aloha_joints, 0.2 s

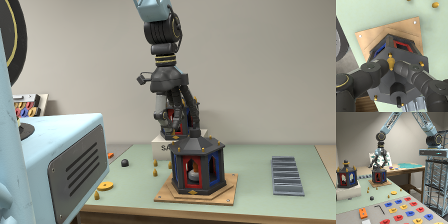R joints 8 39 -5 105 5 35 10, 710 -135 195, 3 -1 -100, 90 -43 3, 5, tips 0 -16 175, 30 108 170, 0 12 178, -30 96 176. Torso joints 676. Camera -205 -253 423, 97 13 -20, 12 -99 -8
[0.143, 0.682, -0.080, 1.824, 0.082, 0.611, 0.172, 0.04, 0.000, -0.016, 0.175, 0.030, 0.108, 0.170, 0.000, 0.012, 0.178, -0.030, 0.096, 0.176, 0.676]

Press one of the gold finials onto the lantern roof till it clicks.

[0.143, 0.684, -0.080, 1.825, 0.083, 0.608, 0.172, 0.00, 0.000, -0.009, 0.173, 0.030, 0.108, 0.171, 0.000, 0.001, 0.173, -0.030, 0.096, 0.176, 0.675]
